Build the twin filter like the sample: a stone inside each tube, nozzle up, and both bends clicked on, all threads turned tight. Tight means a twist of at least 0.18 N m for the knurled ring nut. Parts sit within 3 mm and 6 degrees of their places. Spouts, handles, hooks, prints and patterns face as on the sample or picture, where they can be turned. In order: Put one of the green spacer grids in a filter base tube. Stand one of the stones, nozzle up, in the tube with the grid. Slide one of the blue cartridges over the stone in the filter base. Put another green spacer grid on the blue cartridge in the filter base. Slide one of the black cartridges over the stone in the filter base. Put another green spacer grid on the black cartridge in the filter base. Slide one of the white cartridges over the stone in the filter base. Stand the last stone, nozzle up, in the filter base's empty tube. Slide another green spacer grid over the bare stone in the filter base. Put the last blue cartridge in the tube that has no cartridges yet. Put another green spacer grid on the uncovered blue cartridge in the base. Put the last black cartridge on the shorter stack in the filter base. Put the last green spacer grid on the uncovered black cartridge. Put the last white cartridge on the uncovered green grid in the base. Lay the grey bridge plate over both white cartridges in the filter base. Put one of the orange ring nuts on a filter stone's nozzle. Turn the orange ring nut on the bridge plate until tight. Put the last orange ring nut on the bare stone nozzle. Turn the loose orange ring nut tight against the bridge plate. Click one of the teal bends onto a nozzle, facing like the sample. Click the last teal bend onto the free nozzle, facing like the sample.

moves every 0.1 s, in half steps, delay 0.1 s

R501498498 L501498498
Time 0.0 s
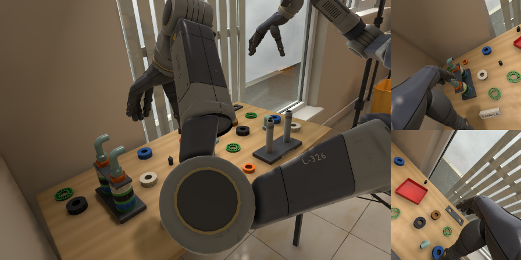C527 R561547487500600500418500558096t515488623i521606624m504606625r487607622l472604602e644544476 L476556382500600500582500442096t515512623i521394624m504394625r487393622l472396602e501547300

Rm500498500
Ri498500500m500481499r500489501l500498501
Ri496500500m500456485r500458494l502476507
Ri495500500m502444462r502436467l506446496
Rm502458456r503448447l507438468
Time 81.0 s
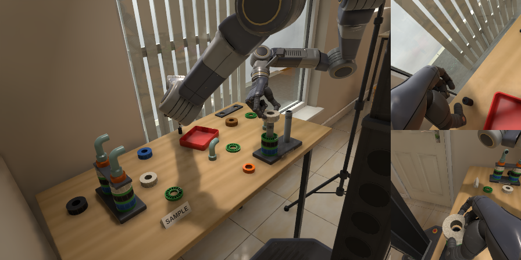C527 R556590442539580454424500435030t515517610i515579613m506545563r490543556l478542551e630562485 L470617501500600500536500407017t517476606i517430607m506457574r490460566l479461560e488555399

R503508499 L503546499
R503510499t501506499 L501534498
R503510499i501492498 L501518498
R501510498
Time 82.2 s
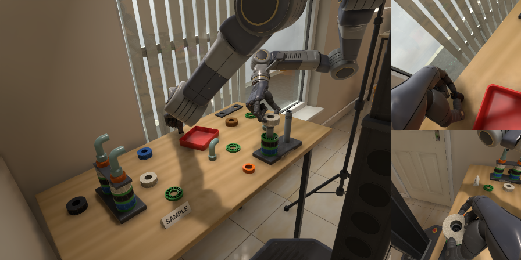C527 R557593442539580454424500435031t516516610i515579613m506545563r490543556l478542551e631563484 L470628501500600500536500407004t517467607i518439609m506457574r490460566l479461560e490557401

Lt500504498i501503497m500500499r500500499l500500499
Lt500502497i501507496m500500497r500500497l501500497
Lt500498497i501507496
Li501504499m500500497r500500497
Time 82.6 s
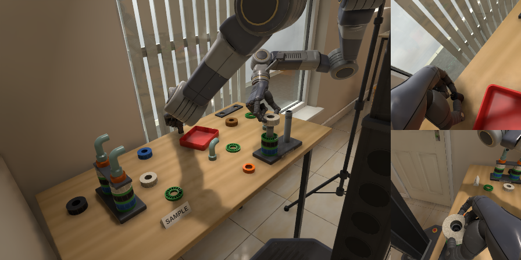C527 R557593442539580454424500435031t516516610i515579613m506545563r490543556l478542551e631563484 L470628501500600500536500407006t517470605i518441606m506457572r490460565l479461558e490557401

Lt501494499i501506499m500500497r500500497l501500497
Li501507498m500500497
Lt501495498i501508497m500500497r500500497
Lt500494497i501509496m500500497r500500497l500500498
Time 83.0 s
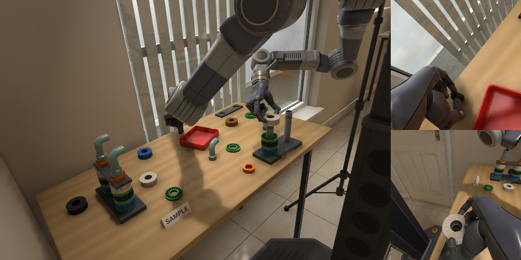C527 R557593442539580454424500435031t516516610i515579613m506545563r490543556l478542551e631563484 L470628501500600500536500407004t518468606i518440608m506457568r490460561l479461555e490557401

hold
Lm500500497r500499497l500499498
hold
L503498499
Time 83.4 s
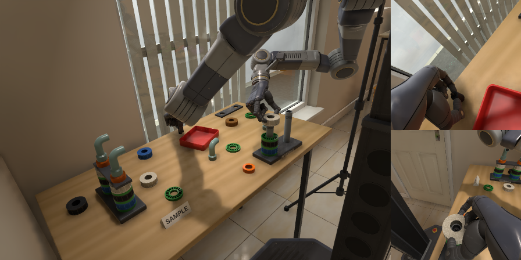C527 R557593442539580454424500435031t516516610i515579613m506545563r490543556l478542551e631563484 L470628501500600500536500407004t518468606i518440608m506457565r490460558l479460553e490557401

Lt500495497m500499498r500499499l500499499
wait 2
R503504499 Lm500499500r499499499l500499499
R503512499
R501524498
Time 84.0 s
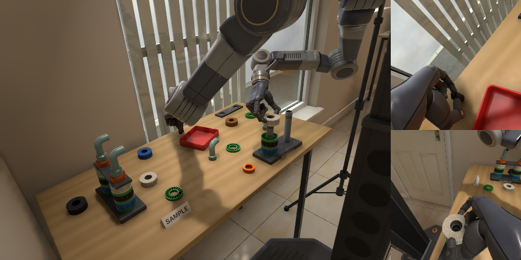C527 R557593442539580454424500435031t516516610i515579613m506545563r490543556l478542551e631563484 L471628501500600500536500407004t518468606i518440608m506455563r490459557l478459552e491557401

R501536498 Lr500498499
R503544499
R503544499t500505499i501495499
R501530498t500501500i500498500
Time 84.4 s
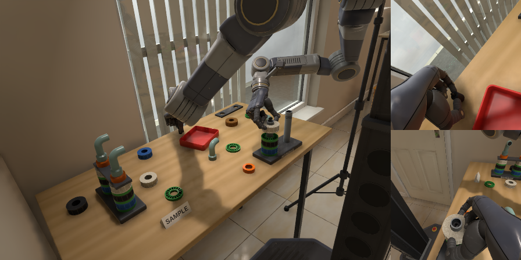C527 R557601442539580454424500435031t516516610i515579613m506545563r490543556l478542551e631564482 L471628501500600500536500407005t518468606i518440608m506455563r490457556l478458551e491557401

R501516498t500499501i500500501 L501496498
Rt500499503i500502504 L501490498
Rt500497506i500503506 L503480497500502500500
R497490503t500498506i500503506 L511466494500504500500
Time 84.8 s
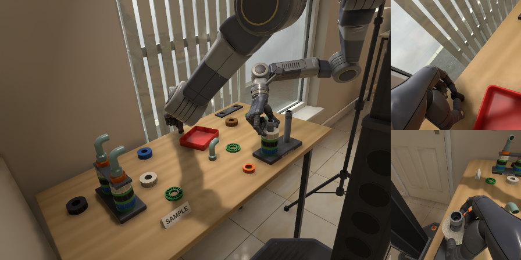C527 R557606442539580454424500435033t516515611i515581614m506545563r490543556l478542551e631565481 L471628501500600500536500407005t518468606i518440608m506455563r490457556l478458551e490556401

R493482510t500497505m500499502r500499501l500499501 L522452490500508500500e487496481
R488472521500502500500t500497503i500502501m500499505r500499502l500499504 L532438486500512500500e483496475
R485464533500506500500t500496502i500502500m500498507r500498506l500499503 L543428482500516500500
R487464549500512500500t499496501m500499507r500499504l501498504e498484525 L554424478500520500500
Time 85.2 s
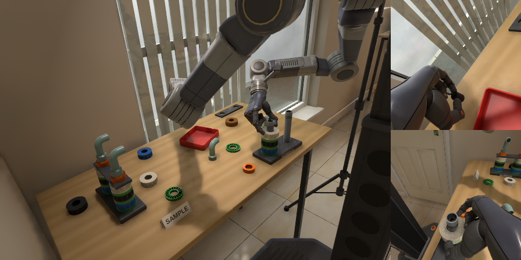C527 R555602445539580454424500435038t516511618i515584621m506544565r490542557l478541552e630564483 L475617499500600500530500405005t518468606i518440608m506455563r490457556l478458551e488556396

R491470564500520500500m500500506r500499506l501499504e508482521 L559420476498524499500
R498484578500528500500t500498500r500499505l501499504 L561420475498524499500
R504494585500532500500i500501500 L564424474498524499500
R507498588500534500500m500500501r500500502l500500502 L569434472500524500500
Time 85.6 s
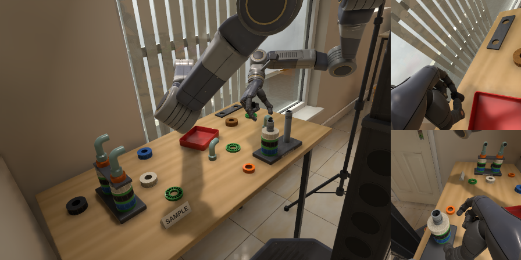C527 R552596457533580450417500444042t515508619i515586620m506543573r490541563l478539557e632561486 L485602495500600500516500401005t518468606i518440608m506455563r490457556l478458551e485556390

R509498589500536500500r500500501 L575446470500526500500e490494493
R509502589503536499500 L583464467499526497500e496498494
R508506586503536499500 L588480464499524497500e504504495
R508514585500536500500 L592492464498524499500
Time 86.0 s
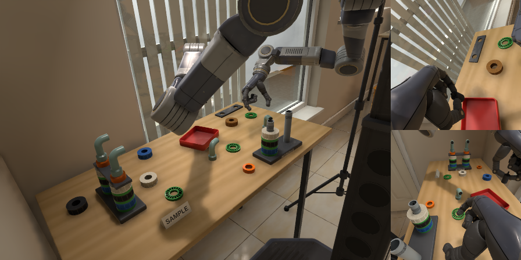C527 R553596479517580442404500472043t515507619i515587620m506543574r490540566l478539560e638560485 L503588488499600500495500400005t518468606i518440608m506455563r490457556l478458551e484556388

R507522582500536500500 L593496462500524500500
R506530579500534500500 L596498461500524500500
R507538578502536501500e503500499 L597500460498524499500
R508540576503536499500 L597500460498524499500
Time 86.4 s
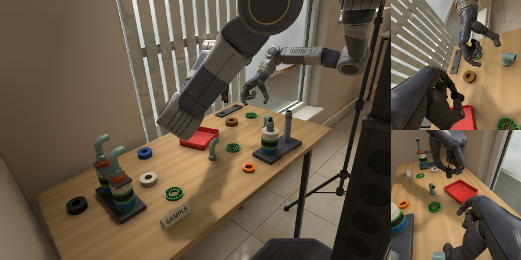C527 R554601498500580439400500499043t515507619i515587620m506543574r490540566l478539560e640560483 L524587480499600500477500403005t518468606i518440608m506455563r490457556l478458551e488559386

R508542576501536498500 L596500461500524500500e513508510
R506542575500536500500 L596500461501524498500e511506514
R505540572502536501500 L594498461501524498500e515506520
R505536563503532499500 L594498461500524500500e517506525
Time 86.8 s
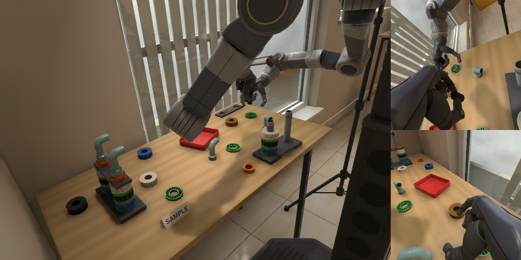C527 R555610516484579441404500527043t515507619i515587620m506543574r490540566l478539560e639561483 L546587471500600500459500409005t518468606i518440608m506455563r490457556l478458551e491561388

R505530553503526499500 L594500461500522500500e520506529
R505522539502518501500 L587504462498522499500
R502512525500512500500 L575506468499520497500
R500504511 L559508476501514498500
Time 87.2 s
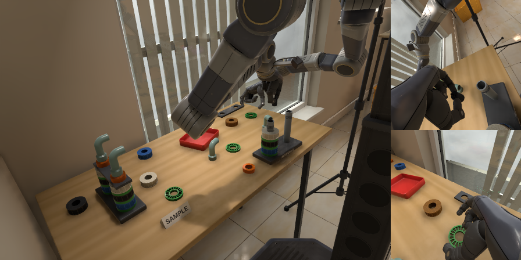C527 R556617528473580446411500546043t515507619i515587620m506543574r490540566l478539560e637561484 L566587463499600500443500418005t518468606i518440608m506455563r490457556l478458551e495563395

R500500500503502499500 L541510481500510500500
L521510487
L507510494501502498500
hold
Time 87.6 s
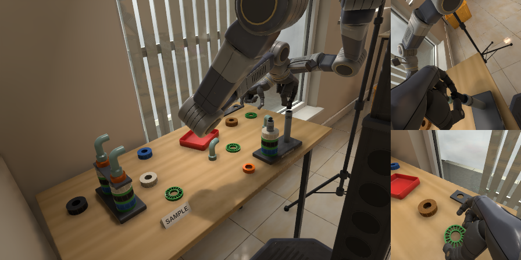C527 R556618530471580447412500548043t515507619i515587620m506543574r490540566l478539560e637561484 L576589460500600500437499422005t518468606i518440608m506455563r490457556l478458551e499564397

hold
hold
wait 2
R499496497 L499500497
R497496497 L497500497
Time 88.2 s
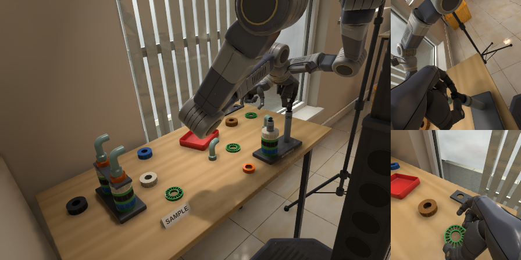C527 R556618530471580448412500548043t515507619i515587620m506543574r490540566l478539560e637561484 L576590459500600500437500423005t518468606i518440608m506455563r490457556l478458551e499564396

hold
hold
hold
R501512498499502502500
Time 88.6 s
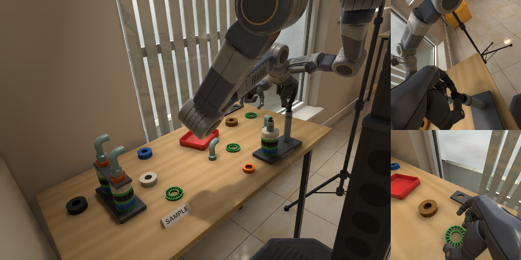C527 R556618530471580448412500548043t515507619i515587620m506543574r490540566l478539560e637561484 L576590459501600500437500423005t518468606i518440608m506455563r490457556l478458551e499564396

R501526498499506502500 L501502498
R501538498500506500500 L501504498
R501544498 L500504496
R501532498500502500500 L499508497
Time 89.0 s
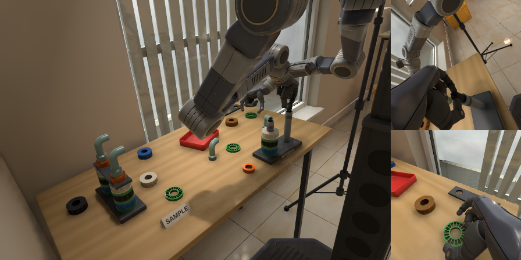C527 R556625530469580448414500551043t515507619i515587620m506543574r490540566l478539560e635562483 L576591459500600500437500423005t518468606i518440608m506455563r490457556l478458551e499564396

R501518498t500502497i501496494 L499510497
R501512498t500505492i501495492 L500508496t500496498i502509495
R499512497 L502504496
R499508497t499504493i500496493 L501502498
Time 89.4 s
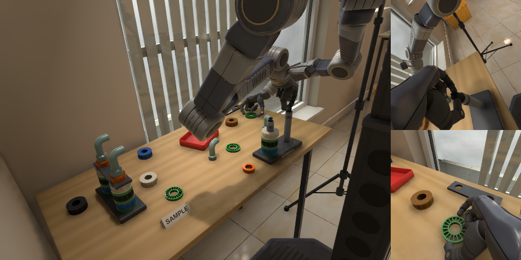C527 R556629530469580448414500552038t516509616i516583615m506543574r490540566l478539560e633563483 L576593459500600500437500423005t518468606i518440608m506455563r490457556l478458551e499565395

Rt500505494i500496494
Rt499502500i500498500
Rt500504502i500496502m500500498r500500498l501500498
Rt500507502i501492502m500500497r500500497
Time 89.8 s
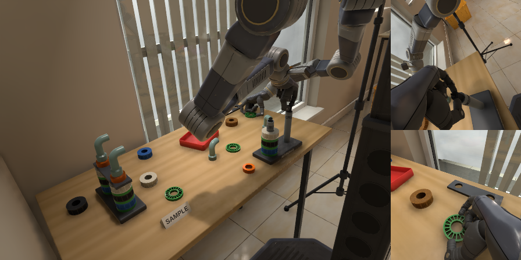C527 R556630530469580448414500552034t515513610i515581610m506543574r490540566l478539560e632563484 L576593459500600500437500423005t518468606i518441608m506455563r490457556l478458551e499565394

Ri501491500m500500497l501501497
Rt500508499i501492498m500500497r500500497
Rm500500497r500500497l501500498
Rm500500497l500500498
Rm500500497r500500497l500500498
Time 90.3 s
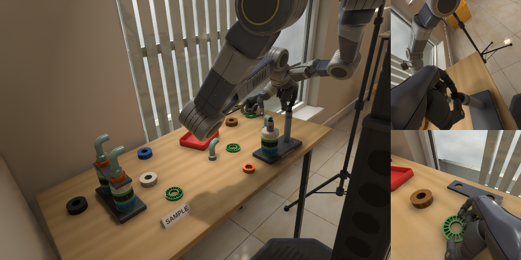C527 R556630530469580448414500552032t516514611i515579611m506544569r490540561l479540555e632563484 L576593459500600500437500423005t518468606i518441608m506455563r490457556l478458551e499565394

hold
Rm500500497r500501497l500501498 L499504497
L499508497t500497498i501507496
Rm500500497r500501498l500501498 L499510497t500499500i500502499
L501510498t500501500i500499500
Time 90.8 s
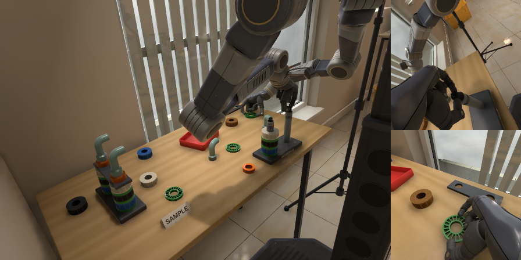C527 R556630530469580448414500552032t516514611i515579611m506544565r490541558l478541553e632563484 L576595459501600500437500423005t518468606i518440608m506455563r490457556l478458551e499565394

R499496497 Lt500503500i500498500
R499492497m500501499r499501499l500501499 Lt500504501i500497500
R500484496 Lt500505500i500496500
R502472490500496500500e516496498 L500498496t499507500i499491499m500501505r500502504l500502504
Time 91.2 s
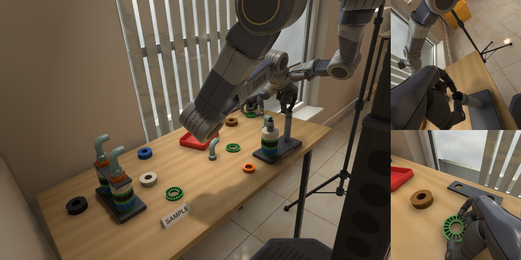C527 R556629530469580448414500552032t515514611i515579611m506544563r490542557l478542552e632563483 L576596459500600500437500423010t518471607i518438609m506455563r490457556l478458551e500565393

R505456478500490500500e526494496 L498490495t499505499i499493499m500500506l500501503
R508444466502486501500e529496489 L495480496500498500500m500500506r500502507l501502506
R513436451500480500500e531498483 L483474499498494499500m500500506r500500504
R515430437500474500500e531498483 L468472499497488497500t499504500i499496500m500501505r500500504l500500503
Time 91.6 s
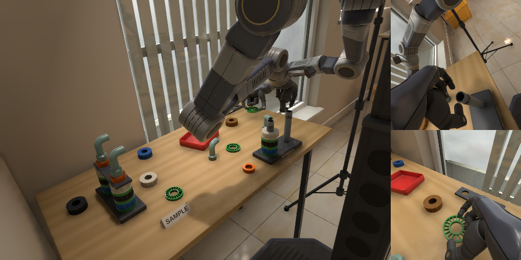C527 R558619525473580446410500544032t515514611i515579611m506545563r490542556l478542551e637563481 L575593459501600500438500422019t517477606i517430608m506455569r490459561l478460556e499565394

R518428429500472500500e531496485 L448476499496480494500t498511505i498488506m500501504r500500502l500500502
R517426427498470499500 L431482498496474494500t498515512i499487511r500500502l500500502
R518426425498468499500 L420490498495468491500t499512512i499491510r500500502e482500442
R519430423499468502500 L413498499496466489500t499507508i500494507
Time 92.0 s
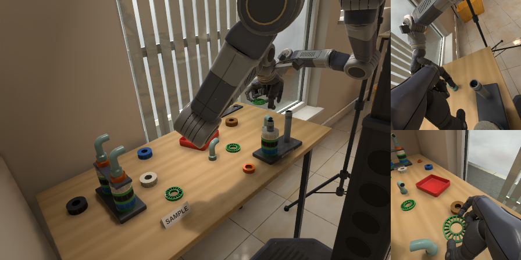C527 R562603510486580442403500524032t515514611i515579611m506545563r490542556l478542551e645562477 L563588459506600497452500413037t515489615i515418616m506456574r490459564l478461559e496565387

R520438421499468502500 L409502499496466489500t498502503i500497503r500501501
R521448418498468499500e518494493 L411504498496466489500t499501501
R524462412498468499500e517496486 L411506498496466489500t501500500i500499500
R523474408498468499500e515502476 L411512498496466489500
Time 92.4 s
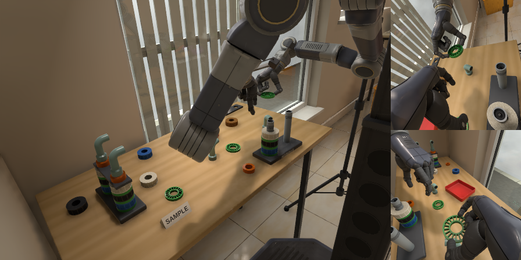C527 R567591492500580440400500501032t515514611i515579611m506545563r490542556l478542551e649561474 L543589460515599497477501403043t514493620i515414621m506456574r490460566l478461559e494565372

R524486401498470499500e512506468 L411516498498466490500
R527496400497470501500e514508464 L414520497498464490500
R523502408499472502500e524494480 L414522497500464489500
R521506418500474500500e531478499 L414522497502466490500
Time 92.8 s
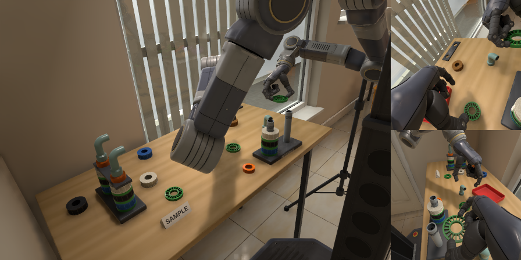C527 R573589471513580441402500478032t515514611i515579611m506545563r490542556l478542551e653562467 L523593460524597501504500400043t515493619i515413620m506456574r490460566l478461559e496564361

R518510436500480500500e530474511 L413520499502466490500
R513512456498486499500e523476517 L415520500503466488500
R507512475e514480517 L414522497503466488500
R502510490500498500500t502508498r500501499e510486513 L414522497504464491500
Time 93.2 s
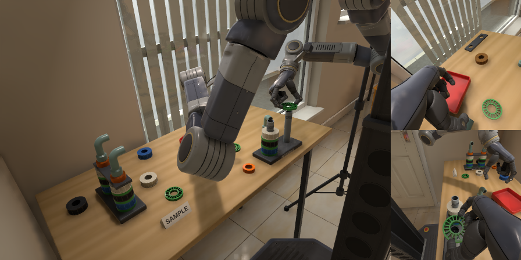C527 R577591458522580444407501464032t515514611i515579611m506545563r490542556l478542551e659557468 L504597460532594510530500405043t515493619i515413620m506456574r490460566l478461559e500565354

Re506494507 L414522497504464491500
L415520495504466491500
R501500498 L417520496506466492500
L416522498508464492500
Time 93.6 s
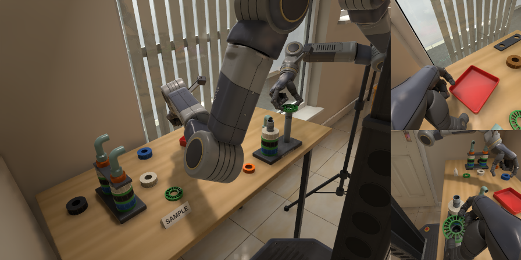C527 R577592458522580444407500464032t516515610i515579611m506545563r490543556l478542551e660555470 L487602460535592520551499414043t515493619i515413620m506456574r490460566l478461559e504566352

L417522496508464492500
Rt500507499 L417520496508466492500
L418520497510466493500
L418522497510464493500e492500514
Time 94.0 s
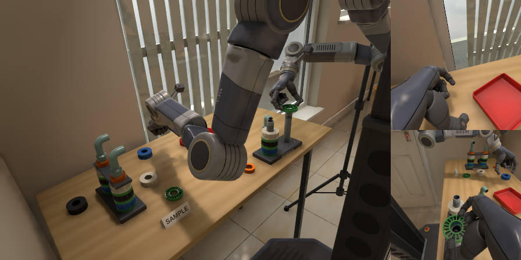C527 R577592458522580444407500464032t516515610i515579611m506545563r490543556l478542551e660555470 L466607460533587536575500433043t515493619i515413620m506456574r490460566l478461559e506568354

L418522497510464493500
L418520497511466496500
L427518496508470497500
L440514497508474497500
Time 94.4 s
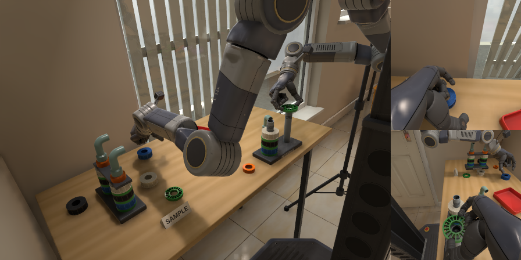C527 R577592458522580444407500464032t516515610i515579611m506545563r490543556l478542551e660555470 L449611460527583549588500453043t515493619i515413620m506456574r490460566l478461559e504568358

L458510497507480499500
L475506498504488500500
L487502499502494501500
hold
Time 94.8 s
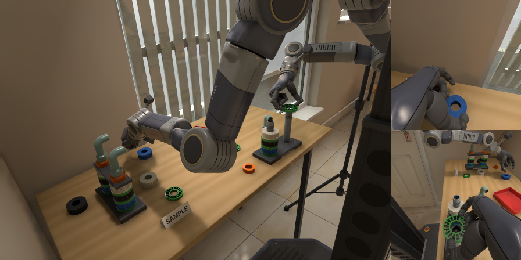C527 R577592458522580444407500464032t516515610i515579611m506545563r490543556l478542551e660555470 L439614460521580557594500466043t515493619i515413620m506456574r490460566l478461559e502568361

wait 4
R503500499 L503498499
hold
R503500499 L503500499
hold
Rt499507499
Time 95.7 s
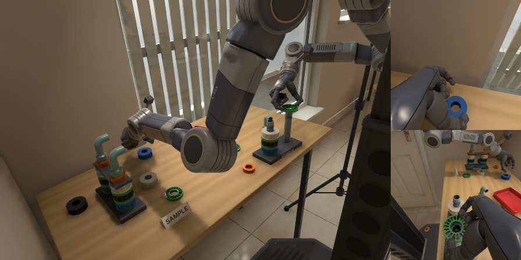C527 R577592458522580444407500464032t516515610i515579611m506545563r490543556l478542551e660555470 L438614460520580557594500467043t515493619i515413620m506456574r490460566l478461559e502568361

Rt499508499i501491498 L501500498
Rt499509499i501490497 L502514496
R502502501t500510499 L502530496
R502504501 L501546498
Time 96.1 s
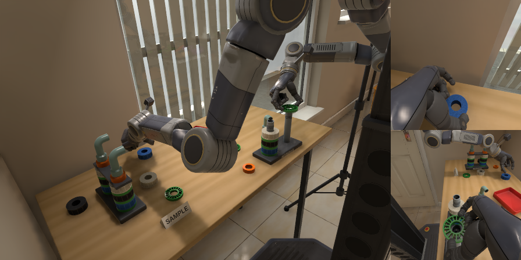C527 R577592458522580444407500464032t515515610i515579611m506545563r490543556l478542551e660555470 L438616460520580557594500467043t515493619i515413620m506456574r490460566l478461559e502568361

R501506498t501510498 L501552498e489496506
R501510498e502496505 L501538498e489496504
R501512498e503490512 L501520498e494498504
R501510498e504488515 L501508498
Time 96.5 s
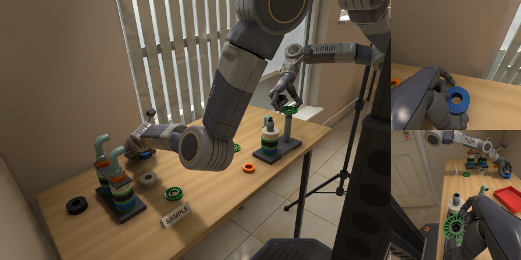C527 R577594458522580444407500464032t515515610i515579611m506545563r490543556l478542551e661555470 L438626460520580557594500467043t515493619i515413620m506456574r490460566l478461559e501567362

R503506499e505488513
Re503494508
hold
hold
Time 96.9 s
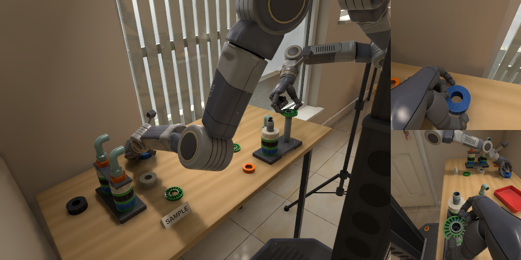C527 R577595458522580444407500464029t515517610i515578611m506545563r490543556l478542551e662553473 L438627460520580557594500467043t515493619i515413620m506456574r490460566l478461559e500567362

R501500498 Lt500498497i500504494
Lt501490488i501511487
Lt501492495i500503500
Lt500494498i500504501m500500498r500500498l501500499
Lt499493502i500508502m500500497r500500497l501500497
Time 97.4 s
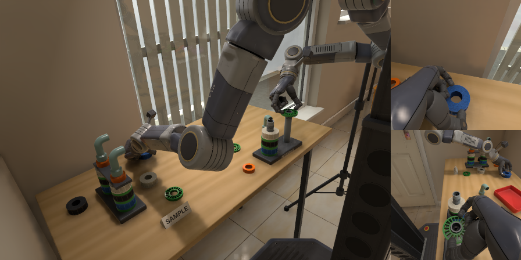C527 R577596458522580444407500464029t515517610i515578611m506545563r490543556l478542551e662553473 L438627460520580557594500467033t516486612i516420612m506456574r490460566l478461559e500567362

Lt499492500i501513496m500500497
Lt500491499m500500497r500500497
Lm500500497r500500497l500500498
Lt501491498m500500497l500500498
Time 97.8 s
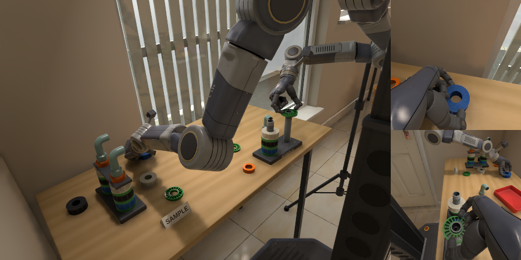C527 R577596458522580444407500464029t515517610i515578611m506545563r490543556l478542551e662553473 L438627460520580557594500467031t515485614i515422615m506456571r490460563l479461556e500567362

Lm500500497r500500497l500499498
Li502509497m500500497l501499498
R503500499 Lm500500497r500499497l500499498
R503506499 L503490499
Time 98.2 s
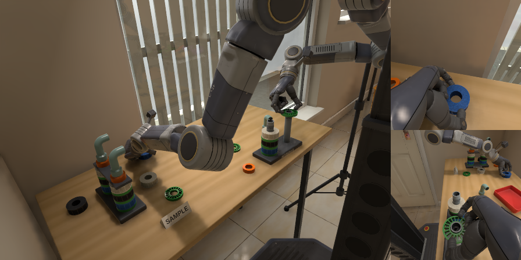C527 R577596458522580444407500464029t515517610i515578611m506545563r490543556l478542551e662553473 L438627460520580557594500467031t516485614i515422615m506456567r490460559l479460554e500567362

R501514498 L505480498t500491498i501509497m500500497l500499498
R501528498 L516472498500506500500m500499498r499499498
R503542499 L531466499500512500500
R503554499 L551462498500520500500
